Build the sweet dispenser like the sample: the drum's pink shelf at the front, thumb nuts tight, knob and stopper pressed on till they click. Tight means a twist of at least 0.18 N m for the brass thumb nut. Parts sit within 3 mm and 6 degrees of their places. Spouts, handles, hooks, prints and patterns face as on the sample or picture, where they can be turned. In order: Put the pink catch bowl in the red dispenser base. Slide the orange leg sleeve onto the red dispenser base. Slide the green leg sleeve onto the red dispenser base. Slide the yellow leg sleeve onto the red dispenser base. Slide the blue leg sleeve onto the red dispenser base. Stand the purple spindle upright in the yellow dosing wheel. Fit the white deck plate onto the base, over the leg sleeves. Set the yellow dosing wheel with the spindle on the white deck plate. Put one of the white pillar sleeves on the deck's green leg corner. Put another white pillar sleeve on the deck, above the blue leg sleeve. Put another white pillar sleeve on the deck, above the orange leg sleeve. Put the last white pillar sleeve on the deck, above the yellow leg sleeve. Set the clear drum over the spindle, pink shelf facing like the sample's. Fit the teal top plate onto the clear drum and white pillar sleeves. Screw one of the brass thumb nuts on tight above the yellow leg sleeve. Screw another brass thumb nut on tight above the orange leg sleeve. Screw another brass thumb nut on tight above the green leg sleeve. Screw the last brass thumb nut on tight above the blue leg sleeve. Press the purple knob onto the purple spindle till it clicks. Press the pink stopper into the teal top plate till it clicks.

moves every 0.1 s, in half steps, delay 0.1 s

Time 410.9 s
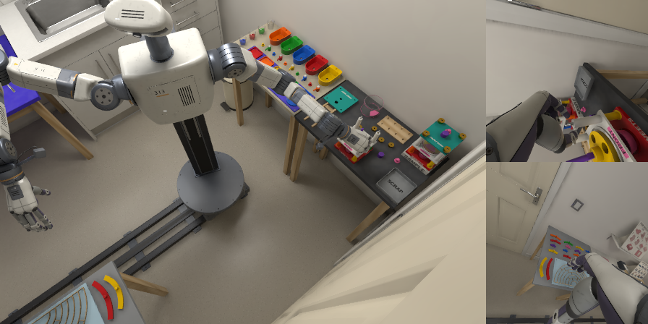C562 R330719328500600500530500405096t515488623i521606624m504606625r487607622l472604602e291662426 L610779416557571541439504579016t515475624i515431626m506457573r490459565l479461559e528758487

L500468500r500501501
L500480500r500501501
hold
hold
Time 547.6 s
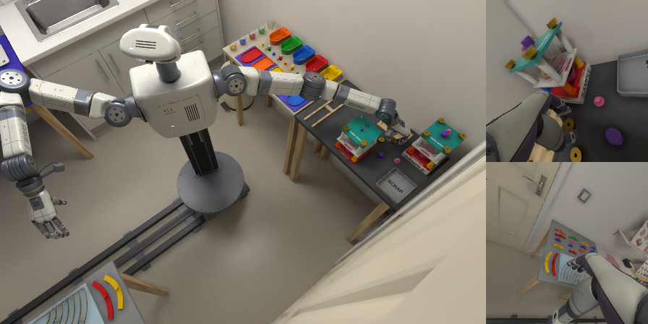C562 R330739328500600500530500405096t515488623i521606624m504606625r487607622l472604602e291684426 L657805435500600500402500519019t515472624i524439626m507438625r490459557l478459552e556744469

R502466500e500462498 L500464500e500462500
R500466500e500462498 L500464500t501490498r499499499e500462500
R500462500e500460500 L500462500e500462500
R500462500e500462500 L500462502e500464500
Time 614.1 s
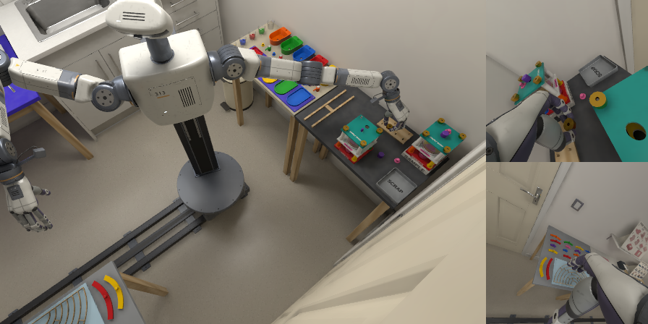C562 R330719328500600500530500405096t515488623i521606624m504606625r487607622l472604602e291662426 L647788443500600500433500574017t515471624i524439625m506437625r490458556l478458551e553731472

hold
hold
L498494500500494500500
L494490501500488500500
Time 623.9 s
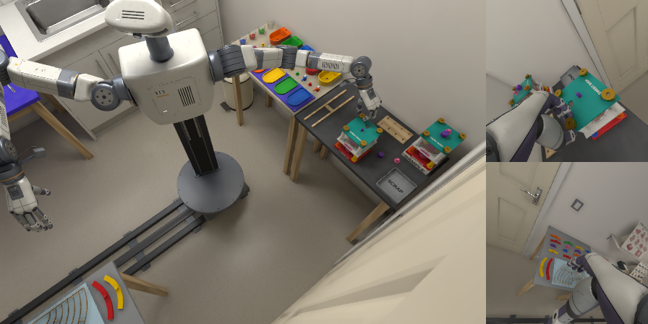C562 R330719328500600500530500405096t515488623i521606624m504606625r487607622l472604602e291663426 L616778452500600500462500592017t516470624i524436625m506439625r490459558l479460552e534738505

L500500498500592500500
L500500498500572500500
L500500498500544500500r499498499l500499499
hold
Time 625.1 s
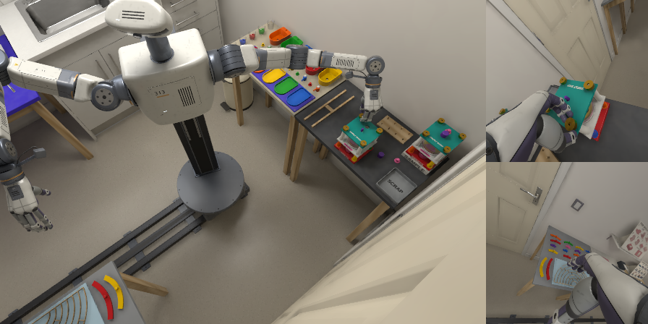C562 R330719328500600500530500405096t515488623i521606624m504606625r487607622l472604602e291663426 L616779452500600500481500598027t515475624i524432625m506434625r490458556l478459551e538736501

L499498502500398500500t500502500m500495500r500502507l501502506
L498498500500398498500m500499500l500501504e447546519
L498500500500400498500r500500504
L500500498498400500500r500500502l500500502e476538487
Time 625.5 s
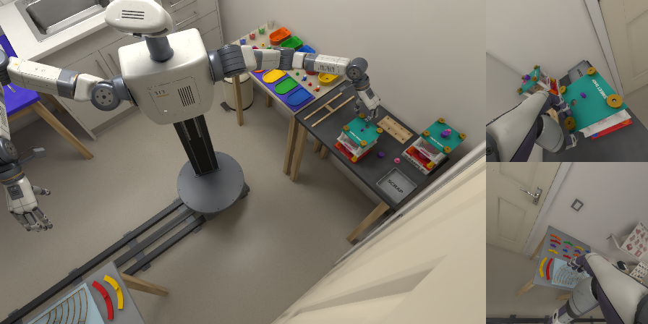C562 R330719328500600500530500405096t515488623i521606624m504606625r487607622l472604602e291663426 L615778452500600500419500558033t515477624i524429625m506429625r490459563l478461556e527745507

L500502498500396500500r500500502
R500500500 L500500500500394500500r500500502l501500502
L500500500500394500500r500500502
L500502498500394502500l501500501e538510439
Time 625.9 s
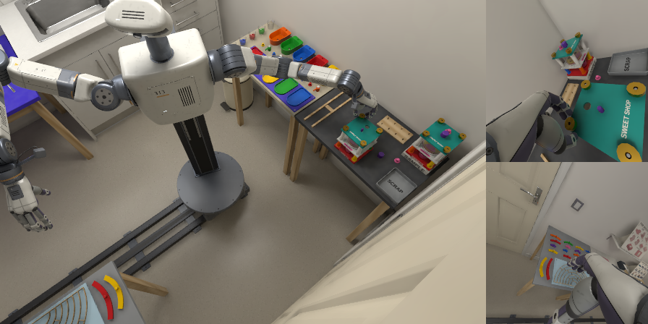C562 R330719328500600500530500405096t515488623i521606624m504606625r487607622l472604602e291662426 L615778452501600499401500485033t515477624i524429625m506430625r490459565l478461559e527752499

L500502498500394502500e549496434
L500500500502396501500t500496500i499503500m500504500l500500501
L498500500502412501500t500495500i499505500m500505500
L498500500502432501500t500495500i500505500m500505500
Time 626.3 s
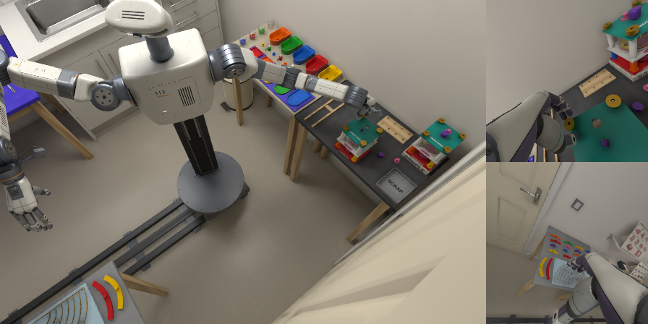C562 R330719328500600500530500405096t515488623i521606624m504606625r487607622l472604602e291663426 L615778452501600500442500419025t515473624i523433625m506434625r490459566l478461560e536752484

L498500500500462502500t500495500i500505500m500505500
L500498500500490502500t500496500i500505500m500505500
L500500502500518502500t500498500i500502500m500501500
L500500502500542502500t500496499m500502499l501500499e484498543
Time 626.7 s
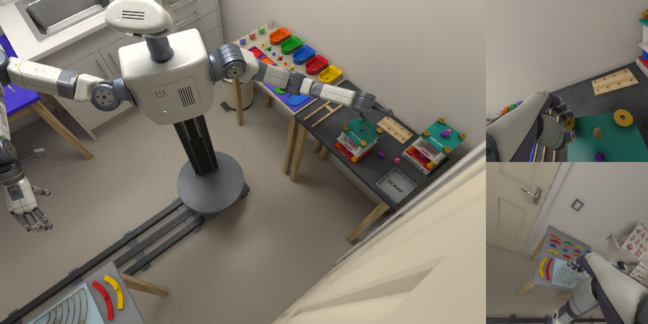C562 R330719328500600500530500405096t515488623i521606624m504606625r487607622l472604602e291663426 L615778452500600500442500418021t516472625i524436626m507436626r490459566l478461560e538752480

L499502502500570500500t500491497i499503499m500503498r500500497l501500498
L500502502500592500500t500488496i499505498m500505497l501500497
L500500502500604500500m500504498r500500497
L502500501500606500500t500489497i499506498m500504499r500500497l501500497e461486576
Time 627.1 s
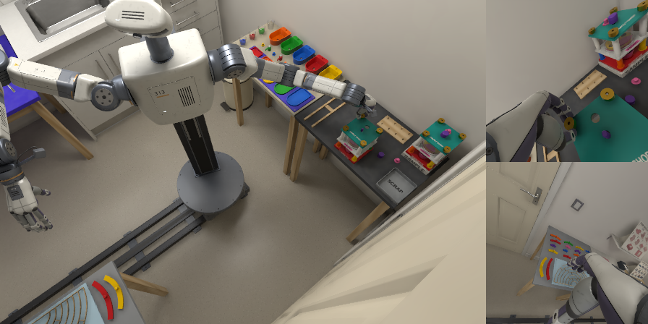C562 R330719328500600500530500405096t515488623i521606624m504606625r487607622l472604602e291663426 L615778452500600500407500463018t516470624i524436625m507438624r490459563l479461557e530752495

L502500501500608500500r500500497
L502500501498606500500r500500497l500500498
L504500499498604500500r500500497l500500498
L504500499498602499500
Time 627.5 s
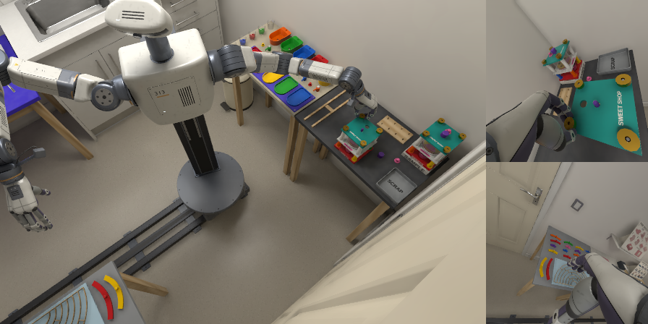C562 R330719328500600500530500405096t515488623i521606624m504606625r487607622l472604602e291663426 L615778452499600501409499540018t516470624i523436625m507438625r490460560l479461554e526746507

L504500499498602499500t499489497r500499497l500499498
L504500499500602500500
L503500497500602500500
L503500497498604500500r500499499l500499499
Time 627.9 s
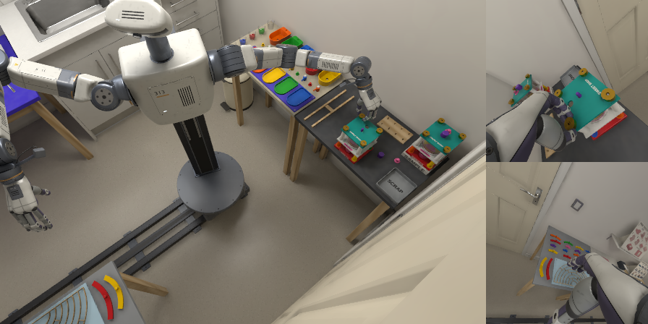C562 R330719328500600500530500405096t515488623i521606624m504606625r487607622l472604602e291663426 L615778452500600501462499592018t516470624i523436625m507438625r490459557l478460552e534738505

L501500498498592500500
L501500498500570500500
L501498498500546500500i500506499r500499499l500499499
hold
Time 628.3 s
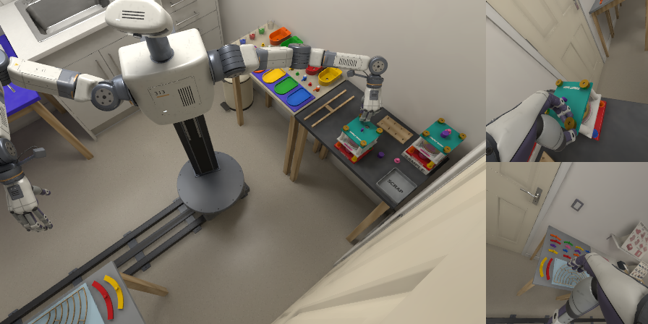C562 R330719328500600500530500405096t515488623i521606624m504606625r487607622l472604602e291663426 L616778452501600499516501599018t516470624i524436625m507439625r490458556l478458551e545730496

hold
hold
L500500498502496501500t499495499i499503499m500501500
L501500498502490501500t500501500i500499500m500499500
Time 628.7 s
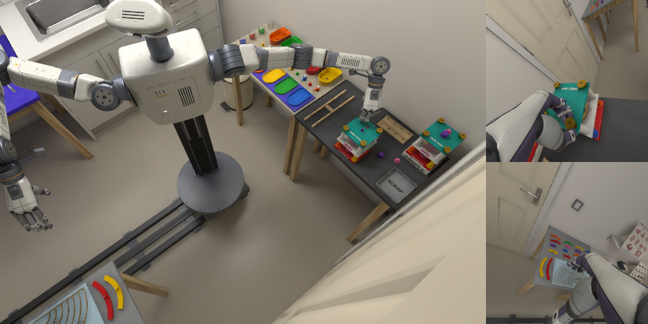C562 R330719328500600500530500405096t515488623i521606624m504606625r487607622l472604602e291663426 L616778452500600500515500599018t516470624i524436625m507438625r490457556l478458551e545730495

L502500500500474500500t500502500i500497500m500498500
L500500500500454500500t500504500i500495500m500495500
L499502502500426502500t500505500i500494500m500493500r500501502l500501501
L499500502500404500500t500505500m500494500r500501504l501502505
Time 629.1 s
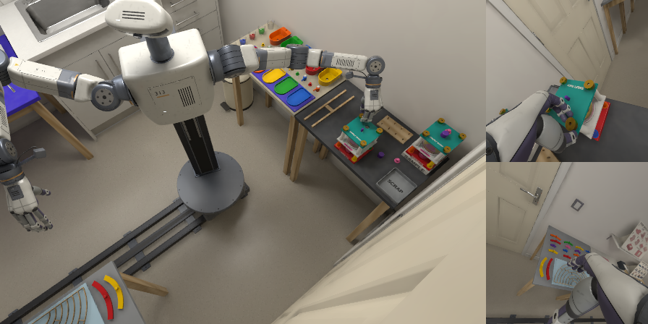C562 R330719328500600500530500405096t515488623i521606624m504606625r487607622l472604602e291663426 L616779451500600500481500598028t516475624i524432625m507434625r490458556l478458551e538736501

L497500503500398500500t500502500r500503505l501503505
L496498501500400500500r500501506l501501505e447544519
L498500500500398500500l500500503
L500500498500400498500r500499503l500500503e474540488
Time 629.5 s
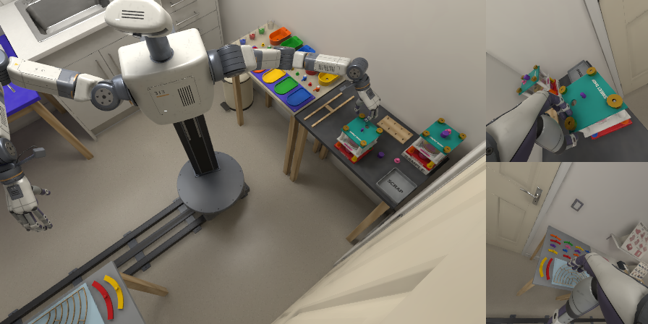C562 R330719328500600500530500405096t515488623i521606624m504606625r487607622l472604602e291662426 L615778452500600500418500558032t515477624i524429626m507430625r490460563l479460557e527745507

L500502498500398500500r500500502
L498502500500396500500r500500502
L498500500500392500500l501500501
L500500498500394500500e539508441
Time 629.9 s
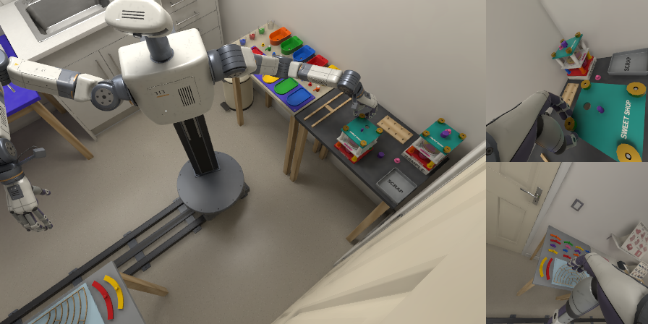C562 R330719328500600500530500405096t515488623i521606624m504606625r487607622l472604602e291662426 L615778452501600499401500484032t515477624i524429626m507430625r490459565l479461559e527752499

L500502498500394502500l500500501e550494436
L500502500502396501500t500496500i500504500m500503500
L500500500502410501500t500495500i500506500m500504500
L498498500500432502500t499495500m500504500
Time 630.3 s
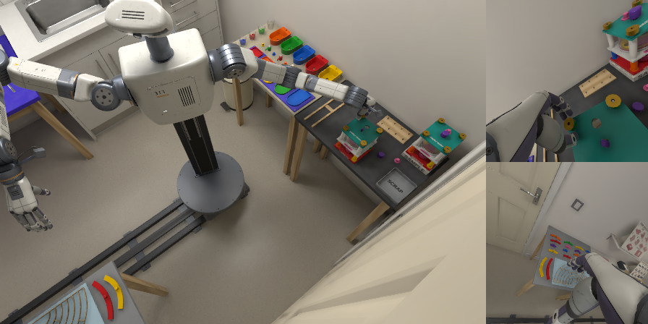C562 R330719328500600500530500405096t515488623i521606624m504606625r487607622l472604602e291662426 L615778452501600500442500418025t516474624i524434626m507433625r490459566l478461560e536752484

L498498500500464502500t499496500i499506500m500504500
L499500502500490502500t500496500i499506500m500504500
L499502502500518502500t500496500i500501500m500504500e497496521
L499502502500542502500t500497499i500502499m499500500
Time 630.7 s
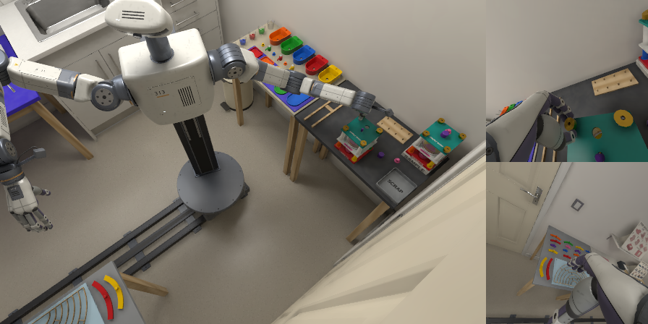C562 R330719328500600500530500405096t515488623i521606624m504606625r487607622l472604602e291663426 L615778452501600500446500416020t515472625i524437626m507436625r490459566l478461560e538751481

L500502502500570502500t500493498i499504498m499501499r500500498l501500498
L500502502500592500500t500489496i499507498m500503498r500500497
L500502502500604500500l501500497e455492582
L501500504500608500500t499489497m500504499r500500497
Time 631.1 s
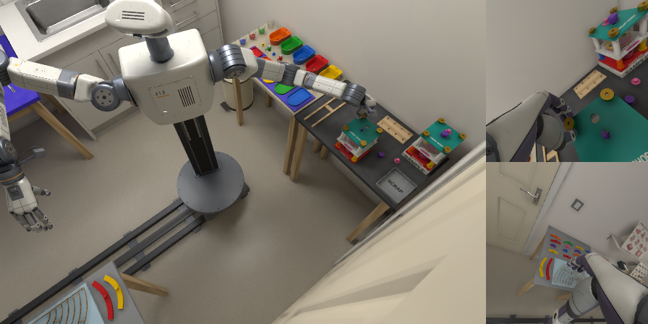C562 R330719327500600500530500405096t515488623i521606624m504606625r487607622l472604602e291663426 L615778452500600500407500463018t516470624i524437625m506437624r490459563l479461558e531751496

L503500503500608500500r500500497l500500497
L502500501500608498500
L502500501500604498500r499500497l500500498
L504500501498598500500l500499498
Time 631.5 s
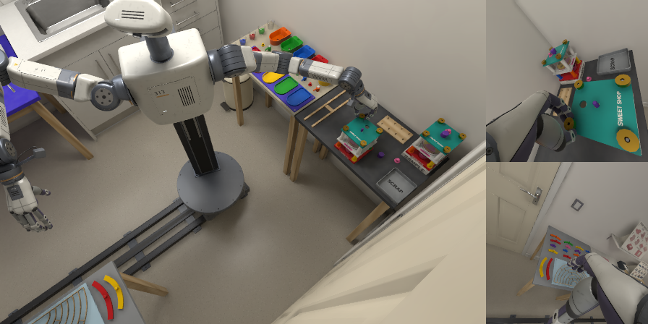C562 R330719328500600500530500405096t515488623i521606624m504606625r487607622l472604602e291662426 L615778452500600501408500540018t516470624i524437625m506437625r490459560l479461555e526745507

L504500501498596500500r500499497l500499498
L504500501498596499500
L504502499500600498500t499489497r500499498l500499498
L504502499500602500500
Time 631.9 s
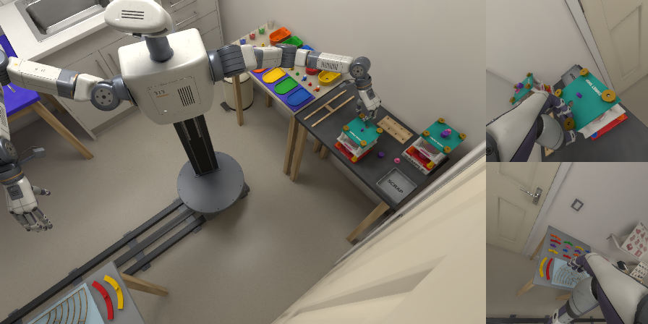C562 R330719328500600500530500405096t515488623i521606624m504606625r487607622l472604602e291662426 L615779452500600501458499591018t516470624i524438625m506437625r490459557l478459552e533738506

L504500499498596500500
L505500497498576500500t498489497r500499499l500499499
L503500497500552500500
L504500499500524500500
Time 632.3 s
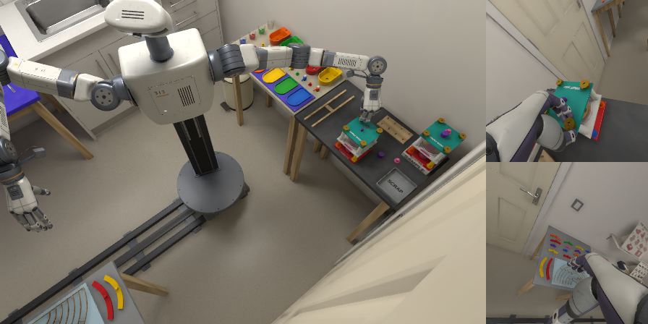C562 R330719328500600500530500405096t515488623i521606624m504606625r487607622l472604602e291662426 L615779452500600500513500599018t516471624i524438625m506437625r490458556l478458551e545730496

hold
hold
L503500497
L502502500
hold
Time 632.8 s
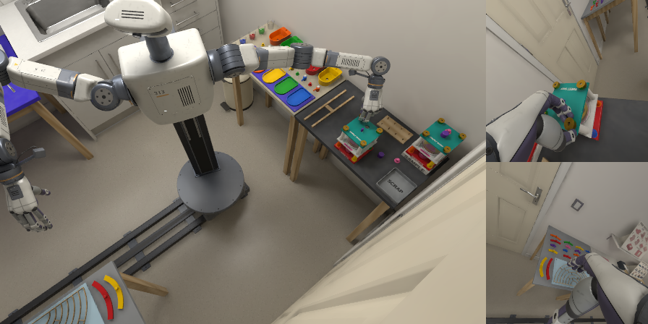C562 R330719328500600500530500405096t515488623i521606624m504606625r487607622l472604602e291662426 L615779452500600500516500599018t515471624i524438625m506437625r490458556l478458551e545730495

hold
hold
L504500499500496500500t499493498i499504499m500502499
L505500497500490500500t500498500i500501500m500501500
L505500497500474500500t500502500i500498500m500499500
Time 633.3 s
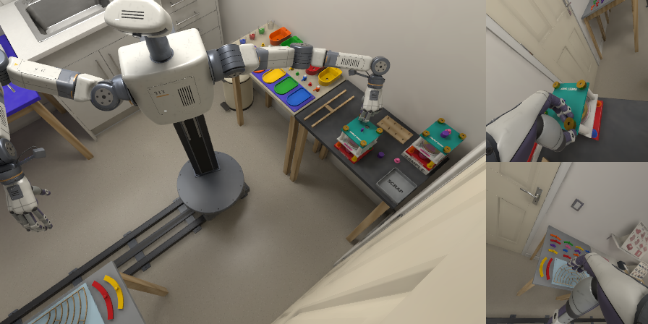C562 R330719328500600500530500405096t515488623i521606624m504606625r487607622l472604602e291662426 L615778452500600500514500599019t515471624i524437626m506436625r490458556l478458551e545730496

L504500499500452500500t500503500i500496500m500496500
L502502501500424500500t499505500i500493500m500494500r500500501l500500501
L501500504500402500500t499505500i500493500m500495500r500500503l500502504
L497498505500394498500t500503500i500496500m500497500r500501504l500501503e432556534
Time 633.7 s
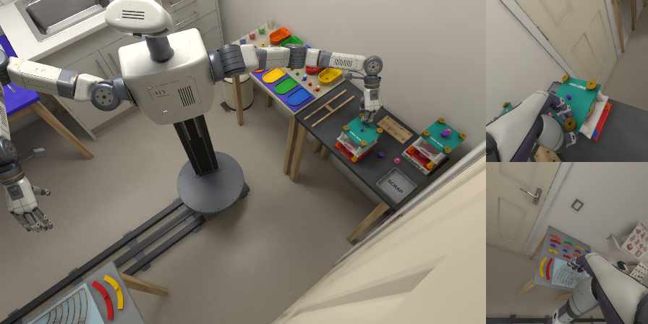C562 R330719328500600500530500405096t515488623i521606624m504606625r487607622l472604602e291662426 L616779452500600501470499595028t515475624i524432626m506432625r490458556l478458551e535738505

L496498501500396498500r500502507l501501504e440574501
L498500499498396499500t500499500r500501504l500500503
L500500498498396500500i499501500r500500504l501502504e476546477
L498500499500392500500r500500502
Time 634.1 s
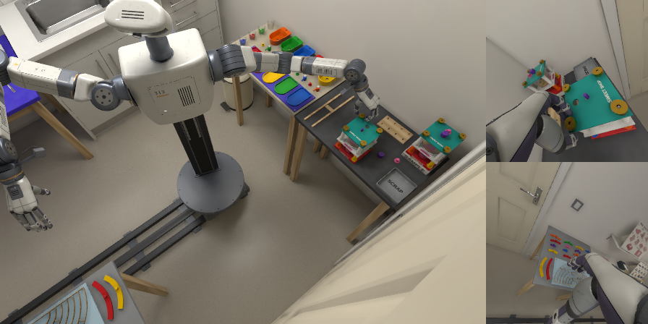C562 R330719328500600500530500405096t515488623i521606624m504606625r487607622l472604602e291663426 L615778452500600500411500546032t515477624i524429626m506430625r490459563l478460556e525751503

L498502500500392500500r500500502l501501503
L498502500500390500500r500500502
L498502499500390502500r500500501
L497502497502388501500
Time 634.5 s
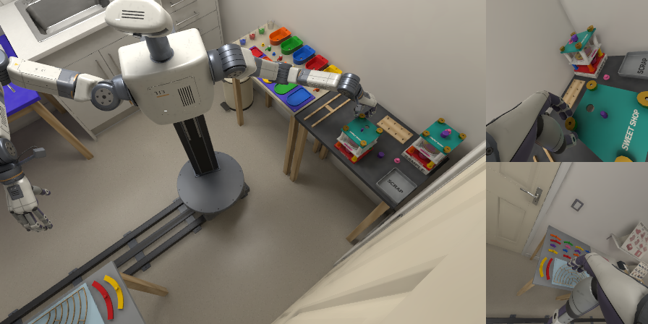C562 R330719328500600500530500405096t515488623i521606624m504606625r487607622l472604602e291662426 L615778452501600499405501469031t515476624i523430626m506430625r490459566l479461560e528757490

L499500496503390503500t500497500i500504500m500503500e551494409
L500498498501408504500t500495500i500506500m500504500
L498500500500432502500i500506500m500504500
L498500500502460501500t500496500i500506500m500504500
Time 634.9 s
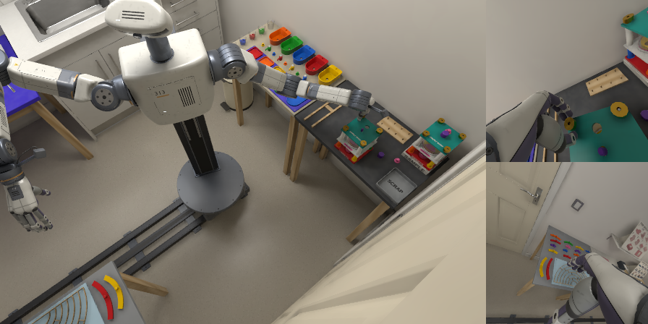C562 R330719327500600500530500405096t515488623i521606624m504606625r487607622l472604602e291663426 L615778452501600499450500413024t515473624i523434626m506433625r490459566l479461560e536756474

L498500500502490501500t500496500i500501500m500504500
L498500500500520502500t500501500m500504500
L500500502500544502500t500501500m500504500
L500502502500572500500t500499500i500503499m500499500e472504569
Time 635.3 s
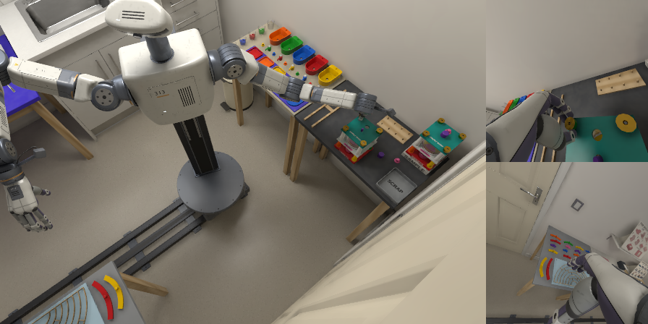C562 R330719328500600500530500405096t515488623i521606624m504606625r487607622l472604602e291663426 L614778452500600500450500413020t515472625i524435626m506438625r490459566l479461560e535756476

L500502502498596500500t500494499i500505499m500501500l500500499
L502500501500608500500t501490498i499507499m500502499r500500497l500500497
L502500501500610500500t500489497i499507498m500504498l501500497
L502500501500610500500t500488497m500504498r500500497e467480574
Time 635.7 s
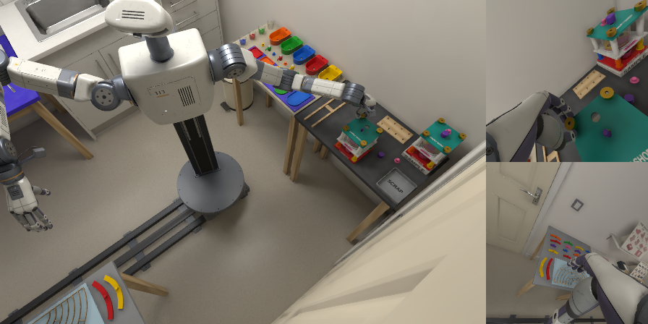C562 R330719328500600500530500405096t515488623i521606624m504606625r487607622l472604602e291663426 L615779452500600501406500467019t515471625i524436626m506438625r490459564l479461558e527755494

L504500499498608500500t500488497i499507498m500505498r500500497l501499497
L504500499498608500500
L504500499498604499500r499500497l500500498
L504500499498604499500t501488497r499500497l500500498
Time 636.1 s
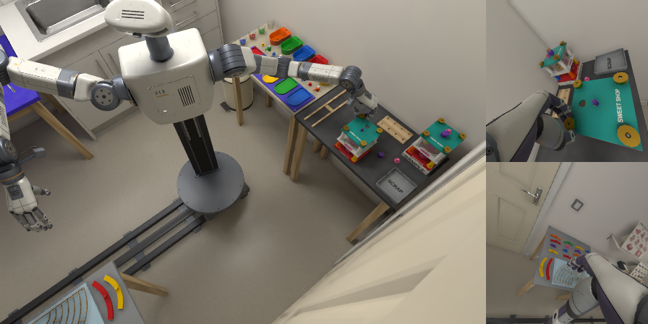C562 R330719328500600500530500405096t515488623i521606624m504606625r487607622l472604602e291662426 L615779452500600501411499545018t515470625i524436626m506438625r491459561l479460555e526748505

L504500499498606500500
L503500497500606500500r500499497l500499498
L503500497500608500500
L503500495500596500500
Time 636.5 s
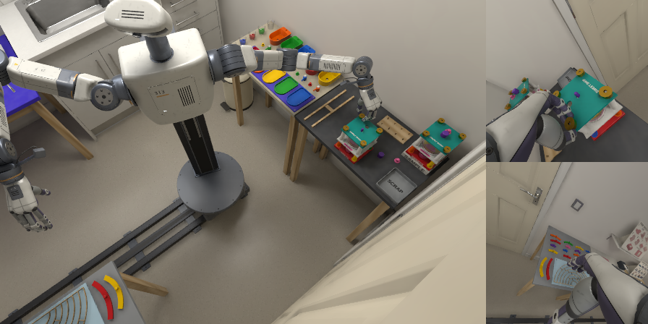C562 R330719328500600500530500405096t515488623i521606624m504606625r487607622l472604602e291662426 L616779452500600501469500595018t515471625i524437626m506439625r490459557l479460552e537738501

L501498496500574500500m500503499r500499499l500499499
L501498498500546502500
L502498500500520502500
hold
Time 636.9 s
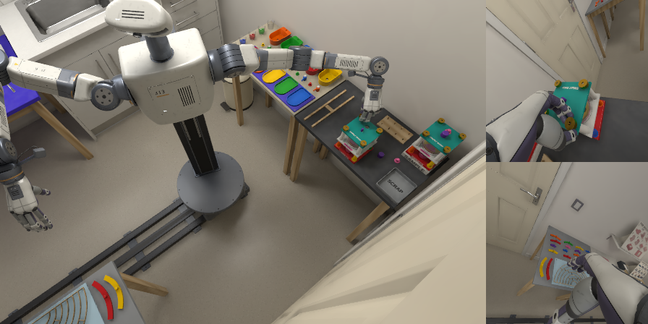C562 R330719328500600500530500405096t515488623i521606624m504606625r487607622l472604602e291662426 L616779452500600500516500599018t516471625i524436626m506439625r490458556l478459551e545731494

hold
L501500498500496500500t499491497i499505498m500502499r500499500
L501500498500490500500t500498500i500502500m500501500r500499500
L500498498500474500500t500501500i500499500m500499500r500501500
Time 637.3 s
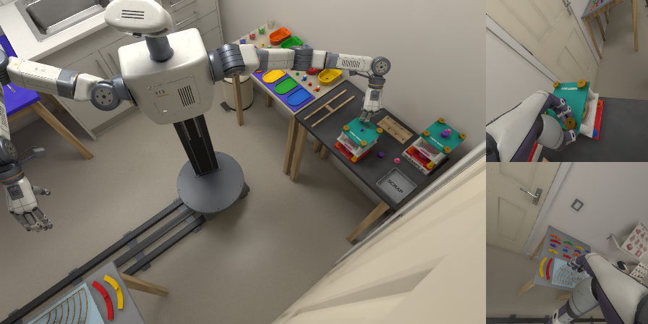C562 R330719328500600500530500405096t515488623i521606624m504606625r487607622l472604602e291662426 L616779451501600500514500599018t516471625i524436626m506439625r490458556l478459551e545732494

L500500500500456500500t500503500i500496500m500496500r500501500
L500502502500430502500t500504500i500493500m500493500
L499500504500410502500t500506499i500493499m500492500r500502503l501502503
L497500505500404500500t500503500i499496500r500501506l500502505
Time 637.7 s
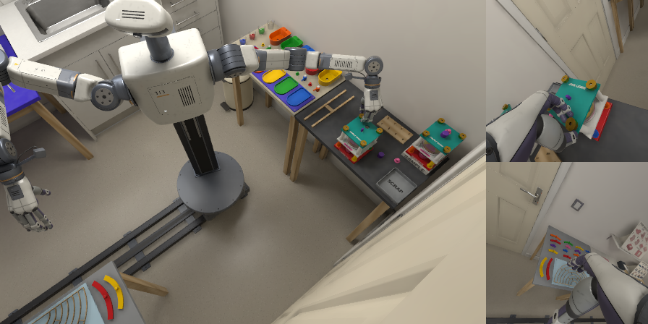C562 R330719328500600500530500405096t515488623i521606624m504606625r487607622l472604602e291662426 L616779451500600501473499596028t516475625i524431626m506434625r490459556l478459551e535740502

L497500503500402498500t499501500i499499500l500501504
L498500500500402500500t499499500m500499501r500500503l500500502
L498500499498400500500i500501500r500500502l501500502
L498500499500400500500r500500502
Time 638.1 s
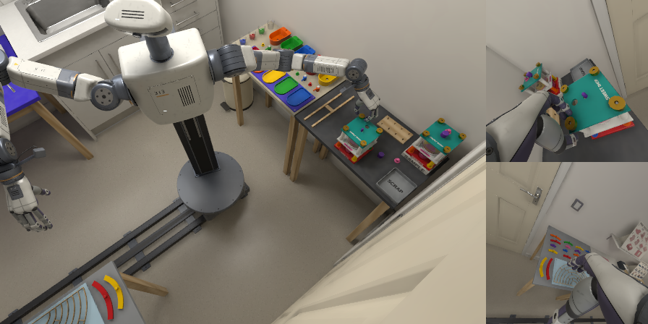C562 R330719328500600500530500405096t515488623i521606624m504606625r487607622l472604602e291662426 L615779452500600500411500546033t515477625i524429626m506430625r490460563l478460556e526747506

L498500500500402500500r500500502l500500502
L500500500500400500500r500500502l500500502
L498502500500402500500t500494500i500506500m500506500r500500502l500500502
L500500498502422500500
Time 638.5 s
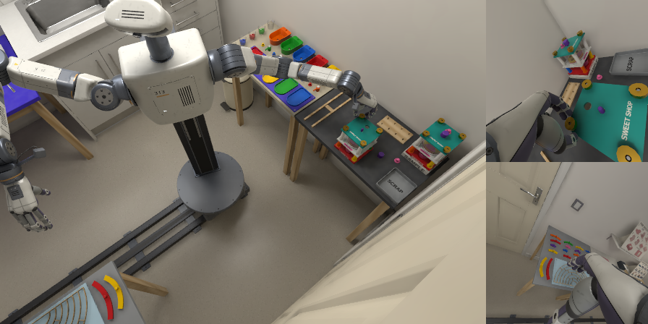C562 R330719328500600500530500405096t515488623i521606624m504606625r487607622l472604602e291662426 L615778452500600499402500483032t515477625i524430626m506430626r490460565l478461558e528753497

L500500500502444501500t500495500i500507500m500506500
L500500500500472502500t500495500i500507500m500506500
L500500502500498502500t501500500i500507500m500506500
L499502502500522502500t501498499i500503499m500502499
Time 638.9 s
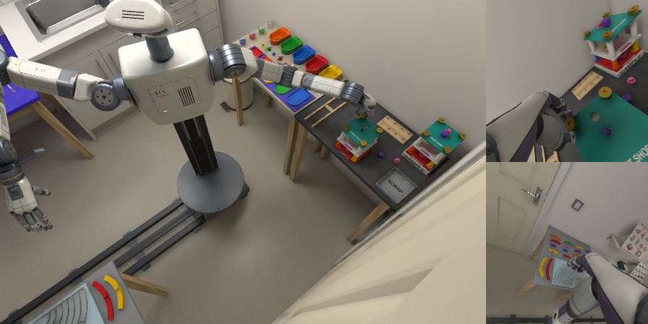C562 R330719328500600500530500405096t515488623i521606624m504606625r487607622l472604602e291662426 L615778452501600500413500451020t514472625i524437626m506437626r490460566l479461559e531753491

L500502500500544500500t501493498i499504498m500502498r500500499
L500502500500570500500t500487497i499505498m500503498r500500497l500500497
L500502500500590500500t500487497i499507498m500504498l501500497
L502500501500598500500r500500497
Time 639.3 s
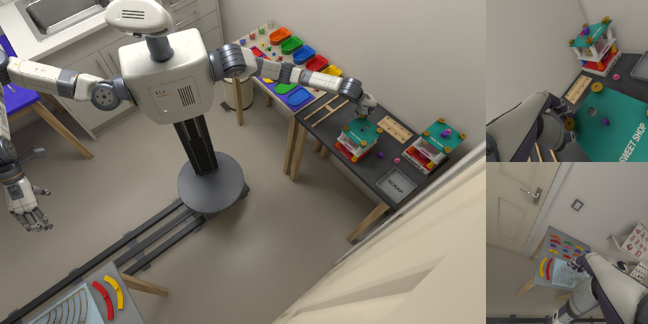C562 R330719328500600500530500405096t515488623i521606624m504606625r487607622l472604602e291662426 L615779452500600500401500489018t515471624i524437626m506439625r490460564l478461558e526752500

L502500501500600500500t500488497i498508498r500500497l501499498
L502502500500600500500l500500498
L504502499500600500500r500500497l500500498
L504500499498598500500r500500497l500500498
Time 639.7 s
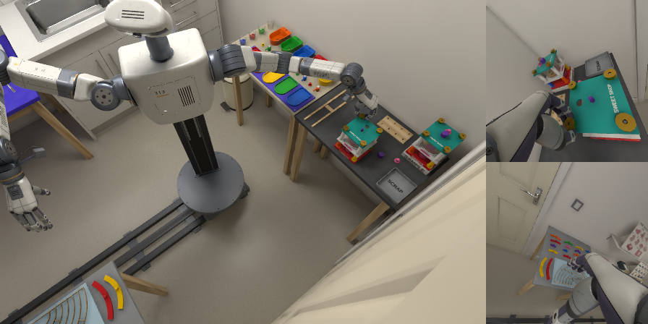C562 R330719328500600500530500405096t515488623i521606624m504606625r487607622l472604602e291662426 L615779452500600501419499559017t515471624i524437626m506439625r491460561l479460555e528744507

L504500499498600500500
L503502497500600500500i499508497r499499498l500499498
L503502497500596500500
L501500498498578500500
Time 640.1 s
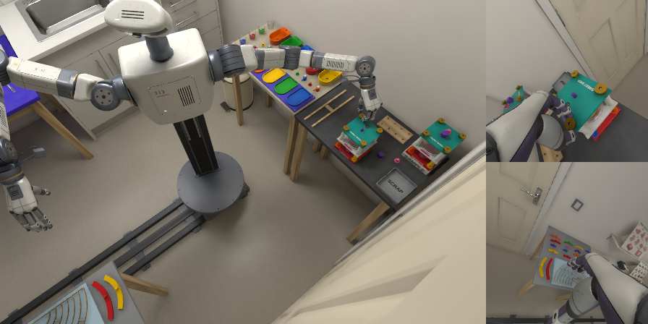C562 R330719328500600500530500405096t515488623i521606624m504606625r487607622l472604602e291662426 L616779452501600500489500599017t516471624i524438626m506439625r490459558l479459552e540735500

L501500498500558500500t499488497r500499499l500499499
L502500500500532502500
L502500500500510502500
Lr500499499
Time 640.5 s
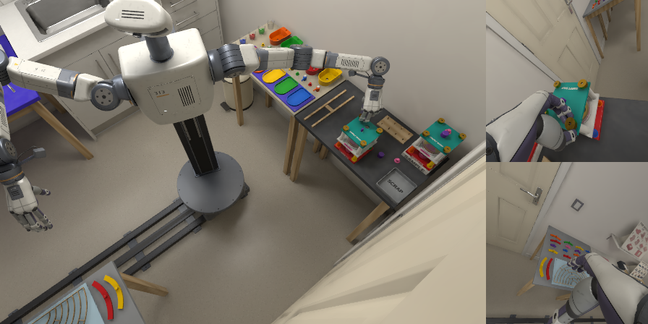C562 R330719328500600500530500405096t515488623i521606624m504606625r487607622l472604602e291662426 L616779451500600500515500599017t515471624i524437626m506440625r490458557l478458551e545730494

hold
Lt499491498i499506499m500502500
L502500500500498500500t500497500i500502500m500501500
L502500500500490500500t500501500i500499500m500499500r500501500
L500500500500474500500t500503500i500497500m500497500
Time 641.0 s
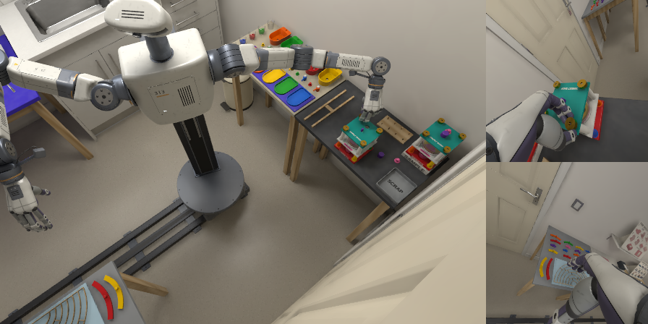C562 R330719328500600500530500405096t515488623i521606624m504606625r487607622l472604602e291662426 L616779451501600500514500599018t515471625i524437626m507439625r490458556l478458551e545731495

L500500502500456500500t500505500i500495500m500495500
L499502502500432502500t500506499i500493499m500492500r500502503l501502502
L499500502500412500500t500503499r500501506l501503503
L499500502500402500500m500496500r500500505l500502505
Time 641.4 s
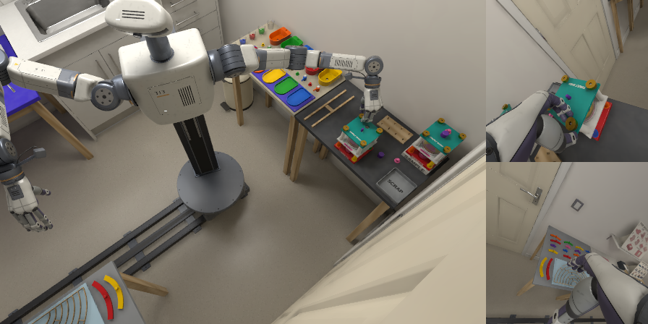C562 R330719328500600500530500405096t515488623i521606624m504606625r487607622l472604602e291662426 L616779452500600501474499597030t515477624i524431625m507433625r490460558l479460552e535739503

L497498503500400500500t500499500i499500500r500500503l500501504
L498500500498400500500r500500502
L498502499498400499500r500500502l501500502
L498502500500400500500r500500502
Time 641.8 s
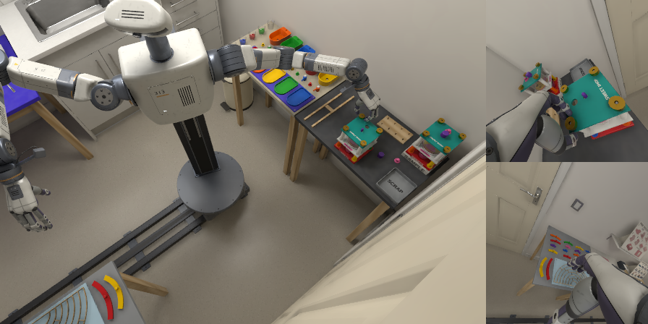C562 R330719328500600500530500405096t515488623i521606624m504606625r487607622l472604602e291662426 L615779452500600500411500546032t515477624i523430625m507430625r490460563l479461557e526745508

L498500500500400500500r500500502l500500502
L500500500500400500500r500500502
L500500498500402500500t500495500i500504500m500504500
L500498498502420500500
